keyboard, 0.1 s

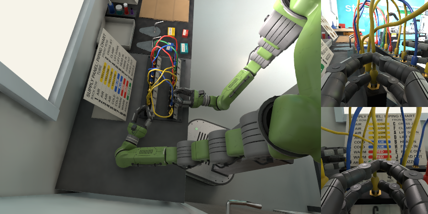R 97 902 442, -99 -8 11, 11 -1 99, 0, tips 19 2 143, 18 9 148, -18 12 146, -18 -10 145. L -42 901 364, 39 -6 92, 92 1 -39, 0, tips 18 1 146, 18 -7 147, -18 -11 146, -18 10 146. Base. Camera 1776, 3 92 39, 100 -3 0

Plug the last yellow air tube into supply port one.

-
